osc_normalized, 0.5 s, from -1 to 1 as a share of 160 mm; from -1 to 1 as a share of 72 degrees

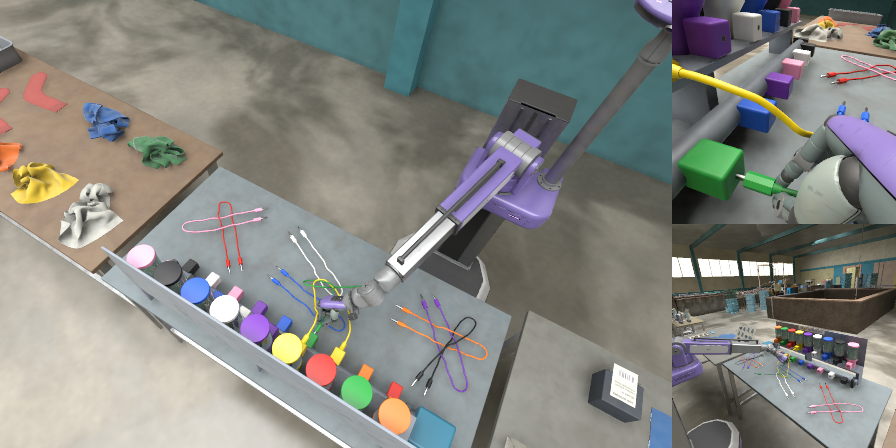R 821 -303 51, 53 0 -85, 1 -100 1, 0, tips 10 42 119, 17 55 121, 7 33 70, -8 28 65, -17 31 56. Base. Camera 1204 -94 1309, -50 -25 -83, -52 85 6

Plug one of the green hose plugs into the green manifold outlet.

[0.007, -0.037, -0.019, 0.000, 0.000, 0.000, 0.99, 0.000, 0.000, 0.000, 0.002, -0.007, -0.001, 0.000, 0.000, 0.000, 0.000, 0.000, 0.000, 0.000, 0.000, 0.000, 0.002, 0.000, 0.001]
